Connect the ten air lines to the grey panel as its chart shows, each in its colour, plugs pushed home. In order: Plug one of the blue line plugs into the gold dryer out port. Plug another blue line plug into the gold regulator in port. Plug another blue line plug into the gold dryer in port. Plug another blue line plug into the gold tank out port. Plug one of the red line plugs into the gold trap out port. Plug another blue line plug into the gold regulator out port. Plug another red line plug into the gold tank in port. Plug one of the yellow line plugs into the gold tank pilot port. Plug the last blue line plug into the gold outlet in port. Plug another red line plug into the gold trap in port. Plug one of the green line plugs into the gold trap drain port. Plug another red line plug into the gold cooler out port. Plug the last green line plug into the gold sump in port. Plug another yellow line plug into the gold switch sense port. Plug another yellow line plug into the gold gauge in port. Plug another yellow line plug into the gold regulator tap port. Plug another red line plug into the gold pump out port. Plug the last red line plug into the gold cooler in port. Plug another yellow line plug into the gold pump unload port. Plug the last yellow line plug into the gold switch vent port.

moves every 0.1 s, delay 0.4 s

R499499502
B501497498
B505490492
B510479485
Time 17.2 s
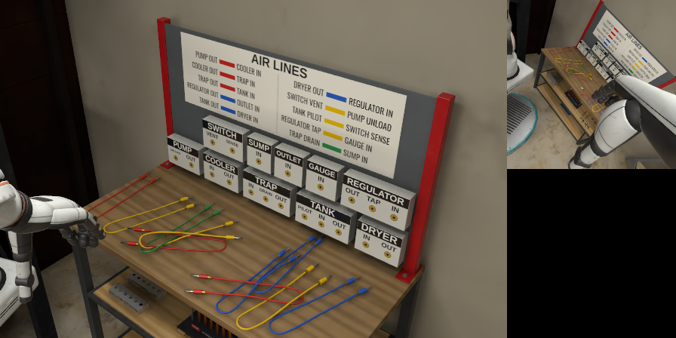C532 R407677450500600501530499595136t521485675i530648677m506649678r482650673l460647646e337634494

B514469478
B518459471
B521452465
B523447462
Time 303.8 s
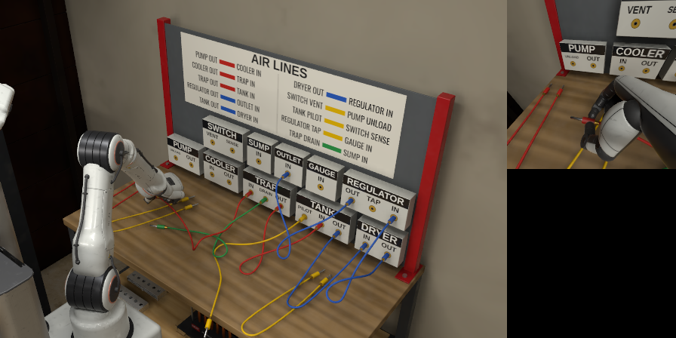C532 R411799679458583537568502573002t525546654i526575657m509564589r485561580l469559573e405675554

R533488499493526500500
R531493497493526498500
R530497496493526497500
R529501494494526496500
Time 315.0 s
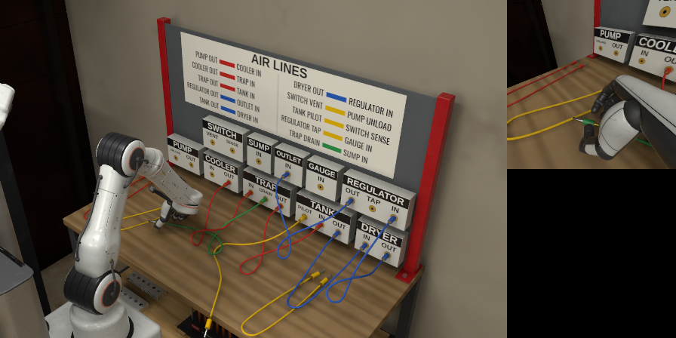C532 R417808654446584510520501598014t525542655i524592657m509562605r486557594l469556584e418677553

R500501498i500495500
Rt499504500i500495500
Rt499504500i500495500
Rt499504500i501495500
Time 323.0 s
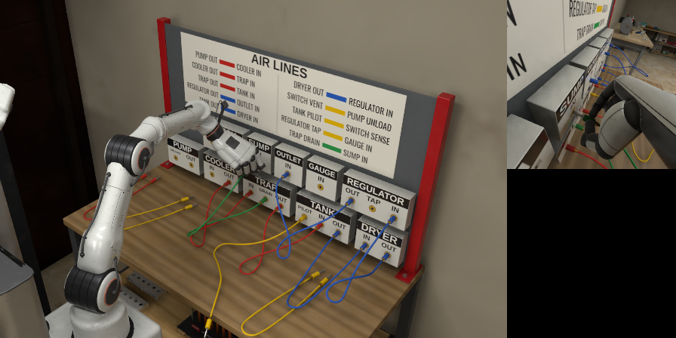C532 R500760667524592532579500439000t526550654i526578657m509564589r486561579l469560572e418686567

R501496501
R502493503
R503495504
R505498505
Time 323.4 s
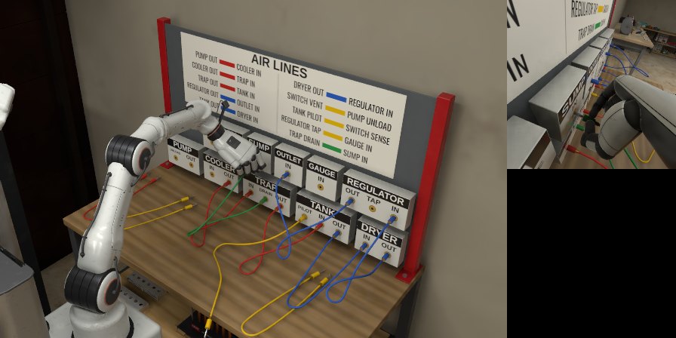C532 R501760667524592532579500439000t526550654i526578657m509564589r486561579l469560572e419687568

R504500503t501507497i501493496
R503501501t502508496i502491495
Rt502510496i502490495
Rt502512495i502489494
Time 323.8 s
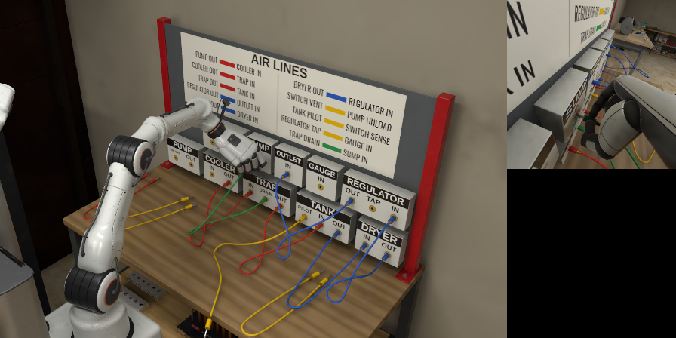C532 R501759669524592532579500439000t526550654i526578657m509564589r486561579l469560572e419688569

Rt502513494i502487493
Rt503514494
Rt503516492i503485491
Rt503518491i503483490
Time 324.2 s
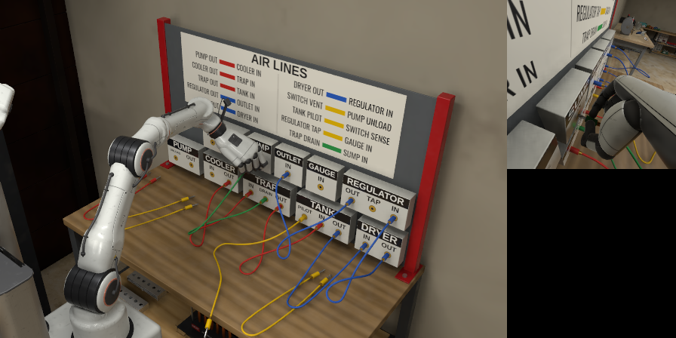C532 R502759670524592532579500439000t525550654i526578656m509564589r486561579l469560572e420689570

Rt503520491i504481490
R503498502i503481489
R503497506i500479487
R504499506t506519490i504481488
R506500508
R506500507
R507498508t503519491
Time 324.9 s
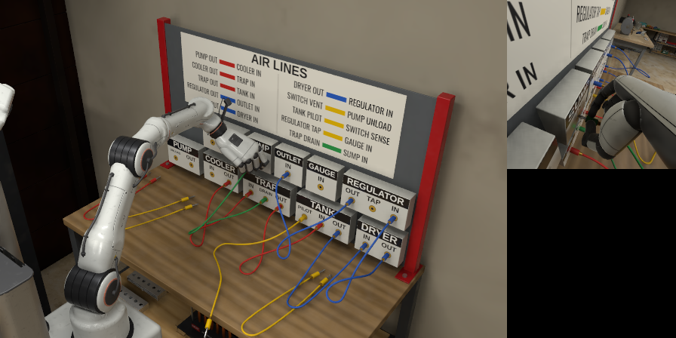C532 R503759670524592532579500439000t523550654i526578657m509564589r486561579l469560572e420689570

R508500509
R507501508
R504501505
hold
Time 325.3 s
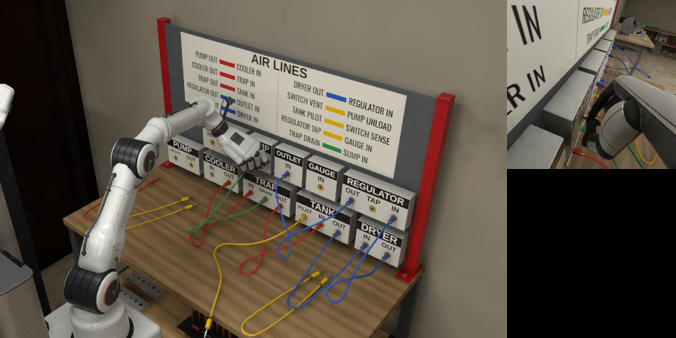C532 R504759672524592532579501438000t524550654i526578657m509564589r486561579l469560572e421691573

hold
R501500501t502510496i502490495
R501499500t501500500i500499500
R500499499t500499500i500501500
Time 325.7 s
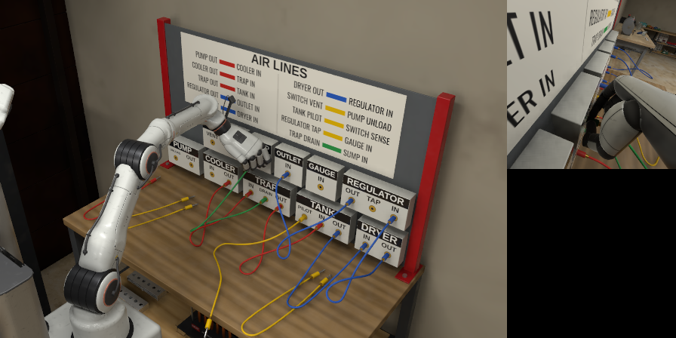C532 R506759674524592532579501438000t523550654i526578657m509564589r486561579l469560572e422694575

Rt500498500i500502500
Rt500498500i500503500
Rt500497500i499503500
Rt501492501i499510500m500498506r500500504l501498504
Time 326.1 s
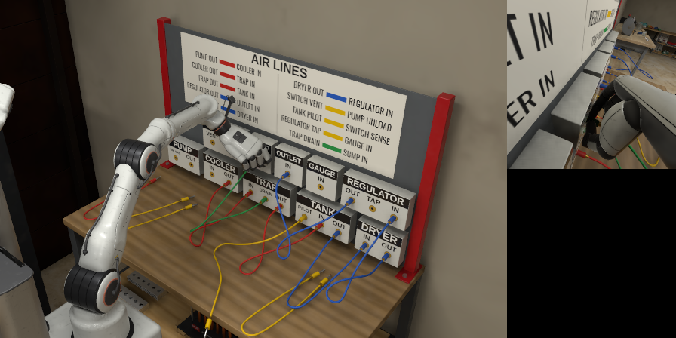C532 R506759674525591532579500439001t523549654i526578657m509564589r486561579l469560572e422693574

Rt501495500i498511500m500497510r500498505l500498504
R500499499t501499500i499510500m500497511r500497510l501497508
R499498498m500500509l500499505
R495492491t501497500i500504500m500501506r500500505l501500504
R491486483i500501500m500501504r500500503l501500502
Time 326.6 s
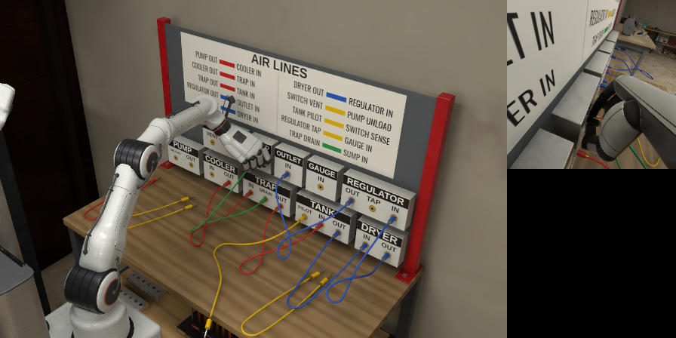C532 R506759674524592532579500439007t523545654i525583657m509564590r486561580l469559573e422693574

R487481469500503501500r500500503l501500502
R487482458500507502500t500499500l500500502
R492487451500511503500m500500501r500499502l500500502
R499496449500514504500
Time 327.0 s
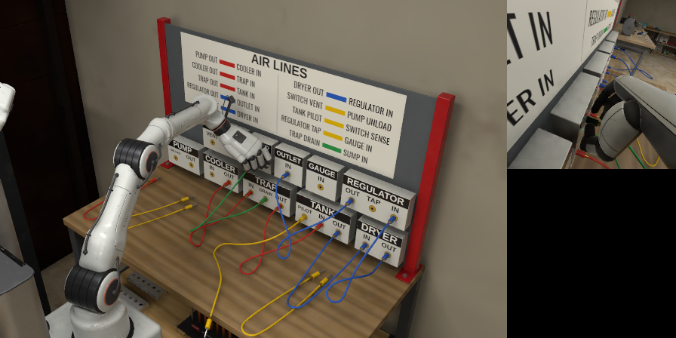C532 R505758673524592532579500439013t524543654i524594657m509562603r486558590l469557580e421692573

R504504448499516504500l501499501
R506507449499517504500l501499501
R508509450498518504500
R509510451498519504500
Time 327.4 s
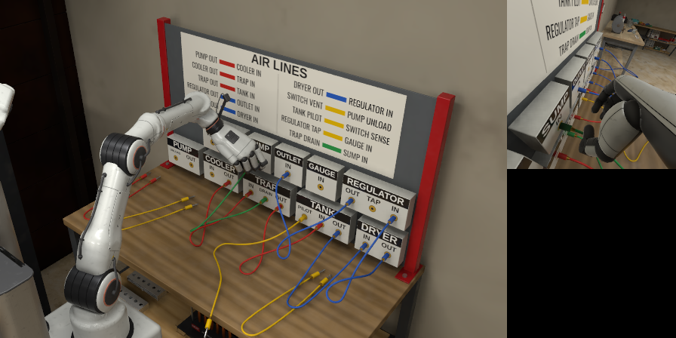C532 R501751659525591532575502434017t525540654i524594657m509562605r486558593l469557583e417681561

R509511455499519503500
R508510458499518502500
R506508467498515502500
R504506477498511502500
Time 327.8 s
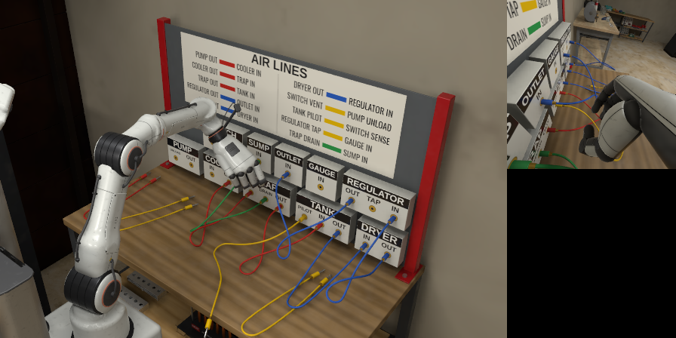C532 R503753635528593525554506416017t525540654i524594657m509562605r486557594l470555584e417677553

R503503489499506501500
R501501496
hold
hold
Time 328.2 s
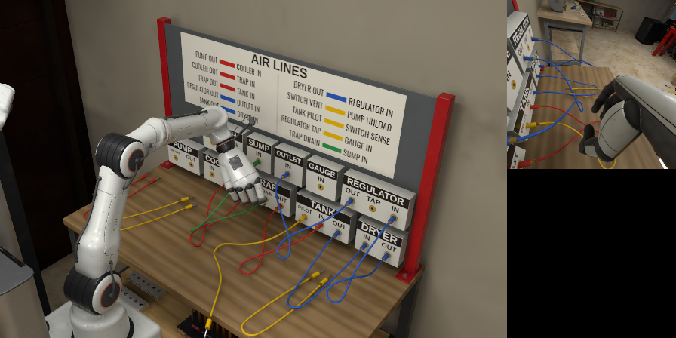C532 R506757619530594518534507406017t525540654i524594657m509562605r486557594l470555584e419676550

hold
B500506500
B499517500
B498529500
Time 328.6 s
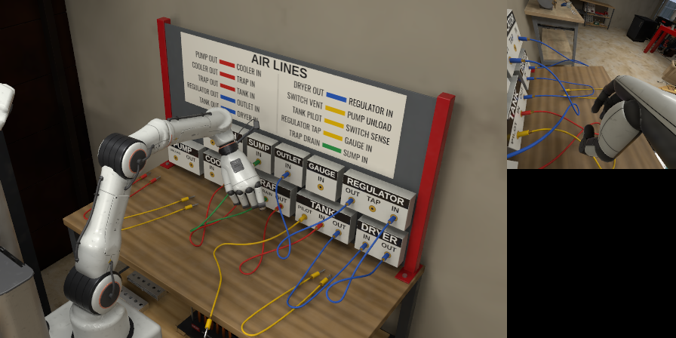C532 R507759615530594515527507404017t525540654i524594657m509562605r486557594l470555584e420676550

B498539501
B497549501
B497556500
B497561500
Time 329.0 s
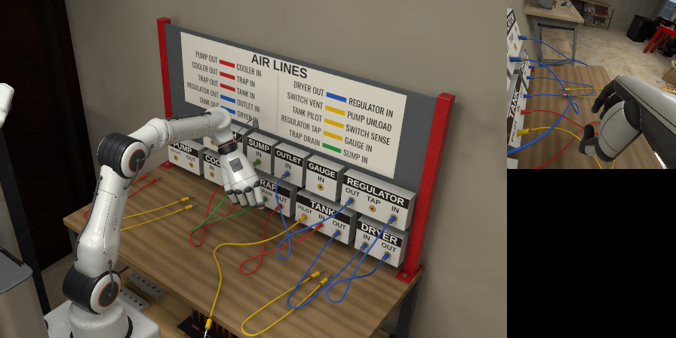C532 R505759616529594515527507404017t525540654i524594657m509562605r486557594l470555584e418676552

B497564501
B496565501
B496563501
B497560501
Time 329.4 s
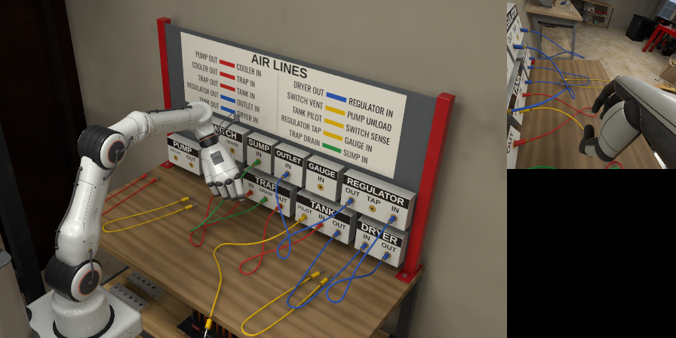C532 R488759628530594515527507404017t525540654i524594657m509562605r486557594l470555584e401676564

B498553501
B498545500
B498534500
B498524500
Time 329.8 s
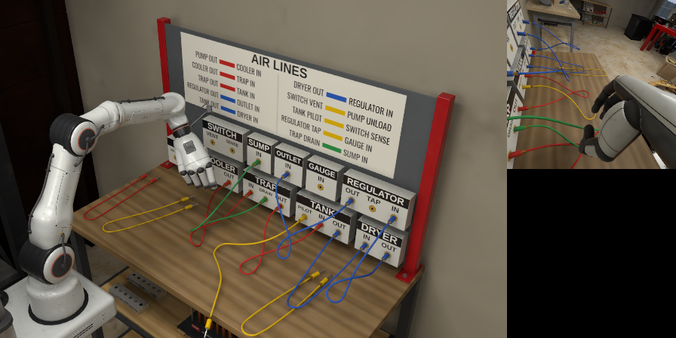C532 R465759645530594515527506404017t525540654i524594657m509562605r486557594l470555584e378676580

B499513500
hold
hold
hold
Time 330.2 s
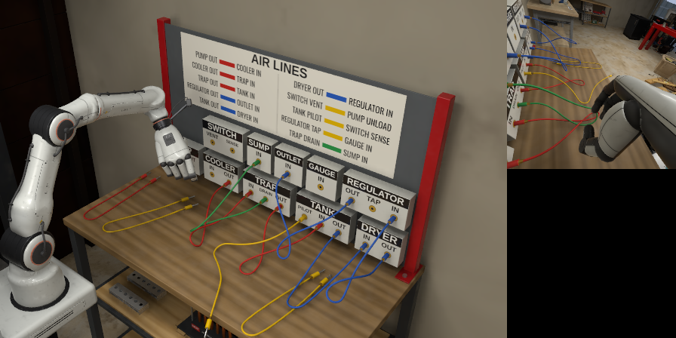C532 R449759656530594514527506404017t525540654i524594657m509562605r486557594l470555584e362676592

hold
hold
hold
R500499497
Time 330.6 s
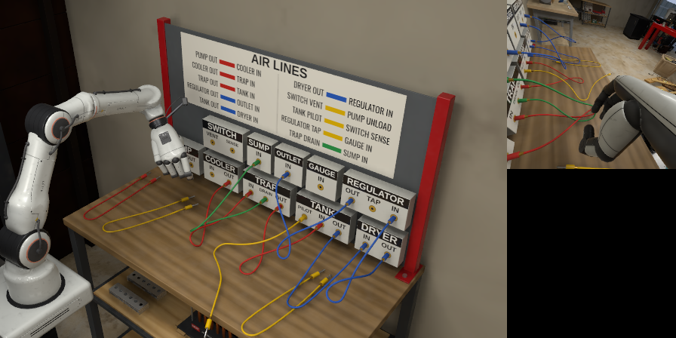C532 R446759658530594515527506404017t525540654i524594657m509562605r486557594l470555584e359676594

R502502491500503500500
R504505483500508501500
R507508473500513501500
R509510466499516501500
R510512462499518501500
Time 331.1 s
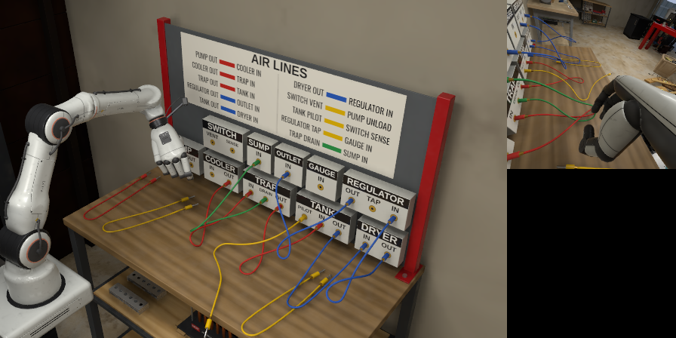C532 R446759658530594515527506404017t525540654i524594657m509562605r486557594l470555584e359676593

R510512462499519501500
R510512462498519501500
R511512462498519501500
R511512462498519501500
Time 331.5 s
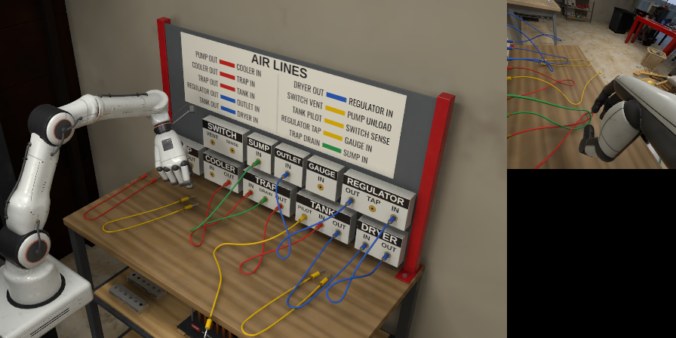C532 R448761649531595510513506401017t525540654i524594657m509562605r486557594l470555584e362677593

R511512462498519501500
R510512463498519501500
R510512463497518501500
R510512464497518500500
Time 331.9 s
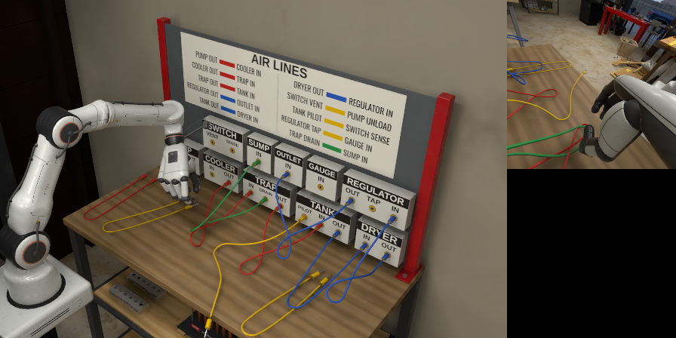C532 R454768631531595499481505402017t525540654i524594657m509562605r486557594l470555584e368678592

R510512464498519500500
R511512464498519500500
R510512465498518500500
R510512465498518500500
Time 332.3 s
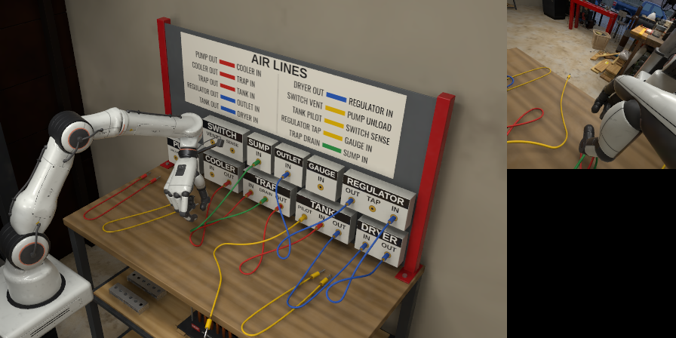C532 R458773616528595489457502410017t525540654i524594657m509562605r486557594l470555584e376682590

R510512464498518500500
R510512465498519499500
R510512466498519499500
R510512466498518499500
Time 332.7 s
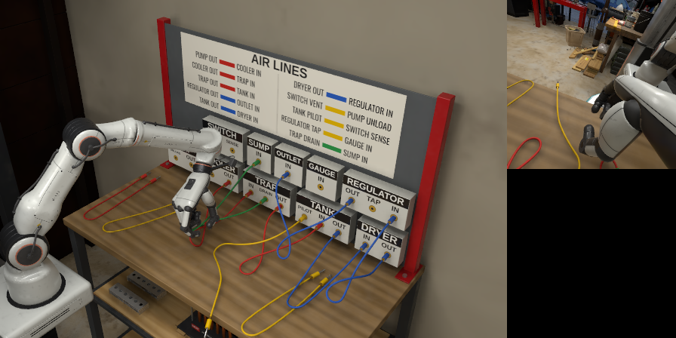C532 R463779598522595478431499428017t525540654i524594657m509562605r486557594l470555584e385686588

R510513466498518499500
R509513467498518499500
R509513468498518498500
R509513469498518498500
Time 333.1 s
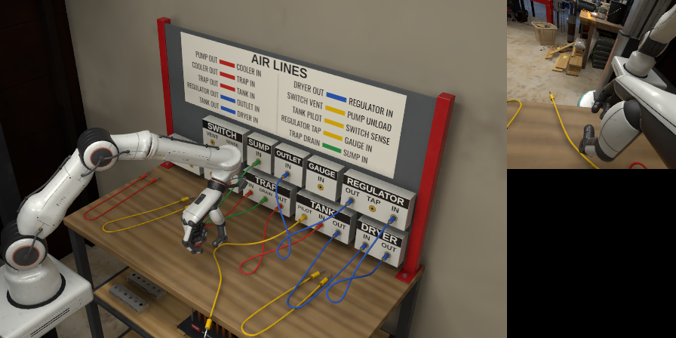C532 R467784583515594469413498450017t525540654i524594657m509562605r486557594l470555584e395692584

R509514469498518498500
R509516471498518498500
R508518474498517498500
R505518481498513499500
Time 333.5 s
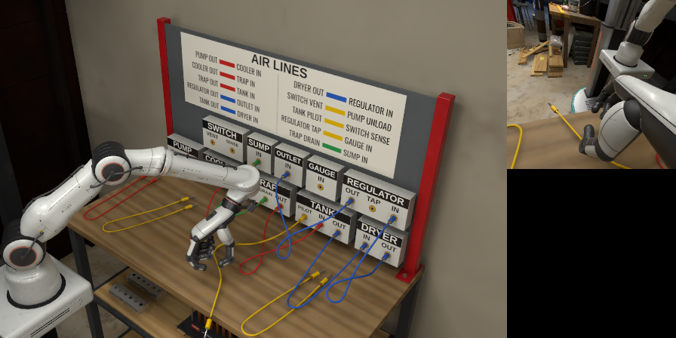C532 R471790570508593464404497473017t525540654i524594657m509562605r486557594l470555584e404700577

R503515488498508500500
R501508495499504500500
hold
hold
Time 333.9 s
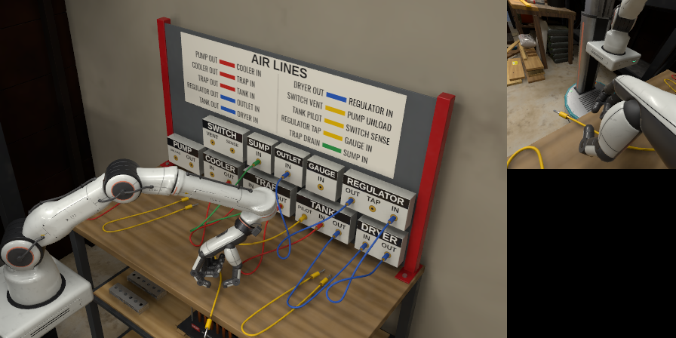C532 R475798556497591459400499505017t525540654i524594657m509562605r486557594l470555584e413710570

hold
hold
hold
R498499501
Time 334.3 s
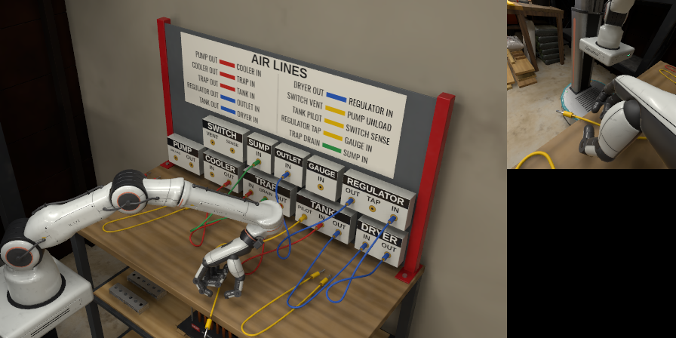C532 R476802552493591458401499513017t525540654i524594657m509562605r486557594l470555584e416715568

hold
hold
hold
R492506498t500505500i500495500
R485513496
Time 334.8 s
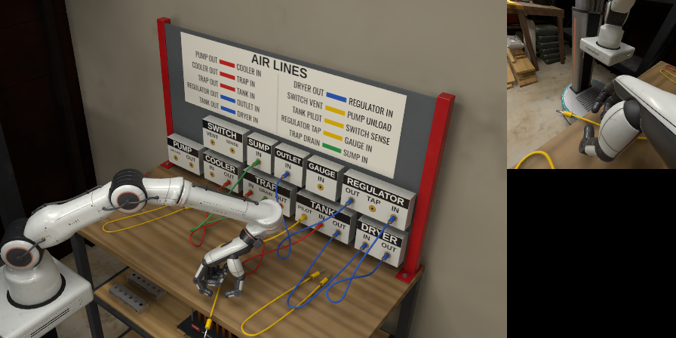C532 R476802553494591458401499513017t525540654i524594657m509562605r486557594l470555584e416715568

R487515496
R492514498t500499500i500498499
R495514499t500504498i501493497m500500497r500501497l500500498
R497513500t500501500i500499500m499500500r500501500l500500501
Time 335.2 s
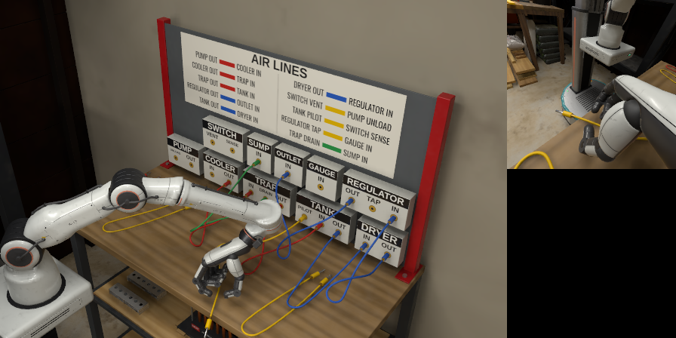C532 R475803552494591458401499513016t525541654i524593657m509562605r486557594l470555584e415714568

R499507500t500504498i501494498m500500499r500500499l500500499
Rt500499501i500502501m500500502r500500502l500500501
Rt499498502
hold
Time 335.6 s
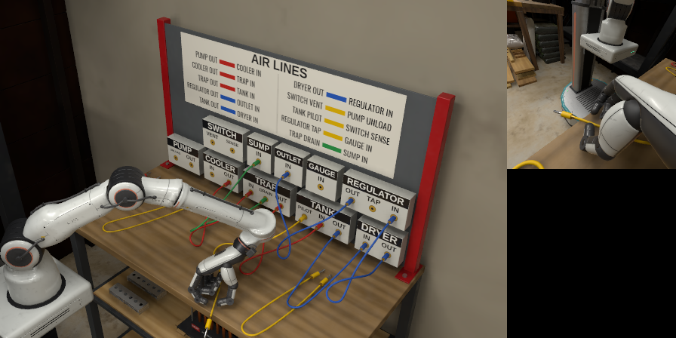C532 R471810551494590458401499513009t525544654i525588656m509562605r486557593l470555584e415713567

Rt499500502i499498501
Rt499504501i500496501
hold
Rt500504500i501495500
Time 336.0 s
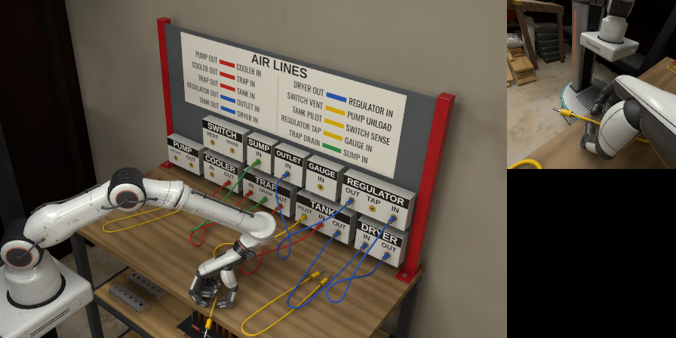C532 R471812551494591458401499513006t525547653i526587656m509561605r486557594l470555584e415714567

Rt500503500i501495500
Ri501495500
Rt499503500i500495500
Rt499503500i500495500
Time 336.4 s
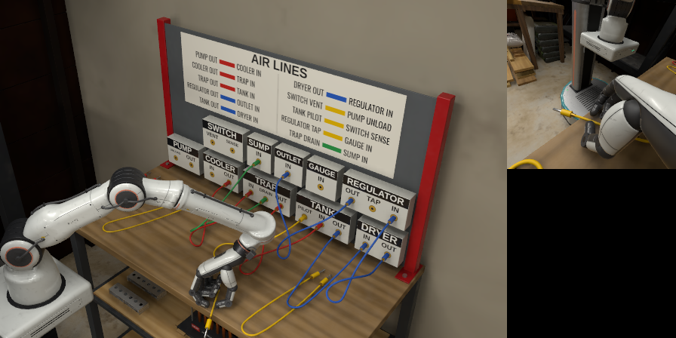C532 R471812551494591458401499513002t525550654i525584657m509561605r486557594l469555584e415713567

Rt499503500i500495500
Rt500504500i501495499
Ri501494499
Rt499501499i500498499
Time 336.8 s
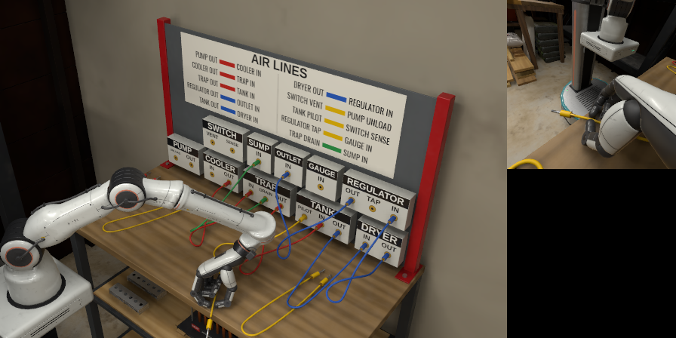C532 R471812551494591458401499513000t525552654i526578657m509561605r486557594l469555584e415713567

Rt500505498i501494497m500500498r500500497l501500498
Rt500509496i501491495m500499495r500500496l501501496
Rt501510496i502490495r500500496
Rm500500495r500500496l501501496
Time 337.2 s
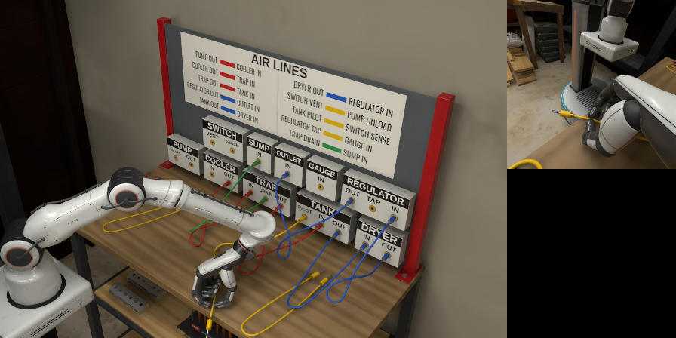C532 R471812551494591458401499513000t525553655i527576658m509561605r486557594l469555584e415713567

Rt500509496m500500495r500500496l501501497
Rr500500496l501501497
Rm500500496r499501496l500501497
Rm500500496r499501496l500501497
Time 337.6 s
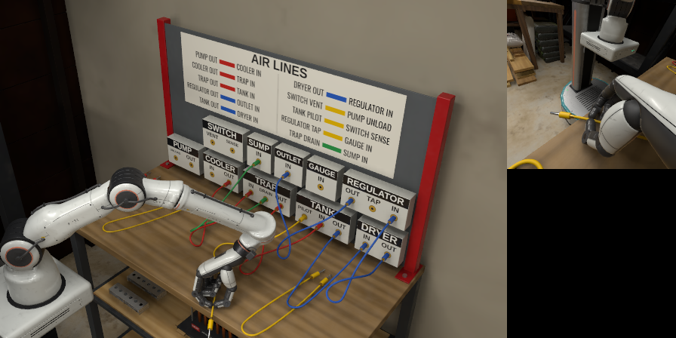C532 R471812551494591458401499513000t525554654i527574657m509561601r486557590l470556581e415713567

R499495501500499500500m500500496r500501496l500501497
R501490504500497500500m500501496r500501496l500501497
R505483510500490499500i501492496l500501497
R509480515500483500500t499505498i500495497m500502498r499502498
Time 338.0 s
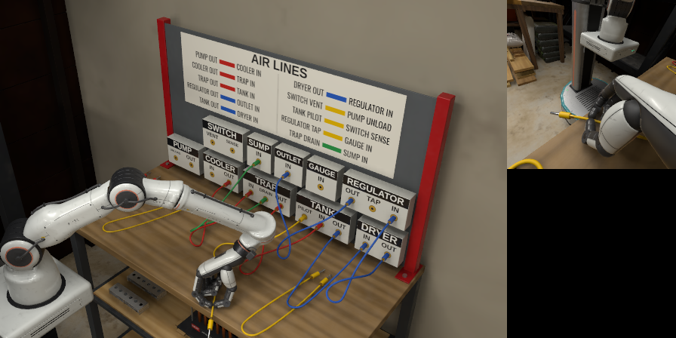C532 R471812551494591458401499513000t526554654i527574657m509561596r486558586l470558577e415713567

R510482517499478500500m500502498
R511488517499476500500t500506498i501494497r499502499
R510494517499476500500t500507497i501493496
R510497518500476500500t500508496
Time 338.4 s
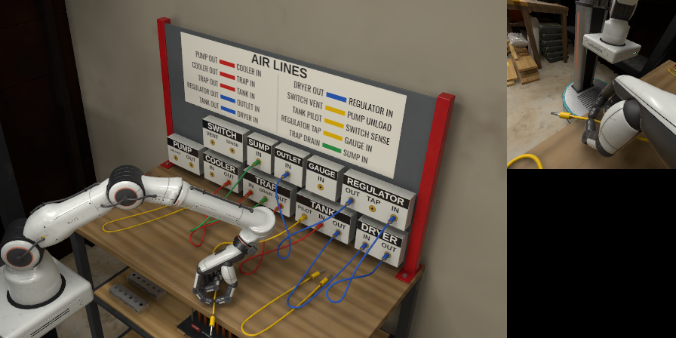C532 R472810553496591458400499509000t526554655i527574657m509562591r486559581l469559573e414711569

R509501520500476500500t500509496i502491495
R509505523500477499500t500510495
R505513525500483499500
R500517524500490499500
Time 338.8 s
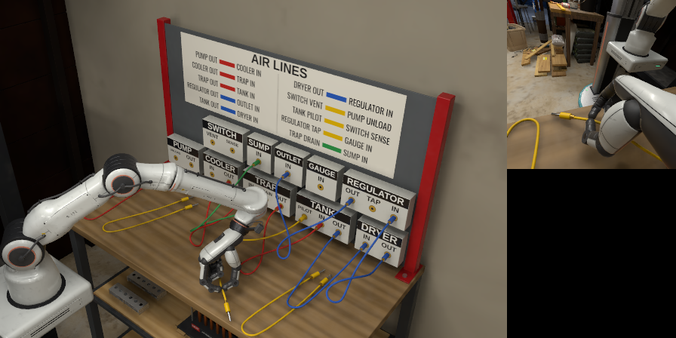C532 R479803561512591460404499471000t525554655i526574657m509564589r485560580l469559572e409707577

R497515517
R496510510500498500500
R497504504501499500500
Rt500507497i501493496
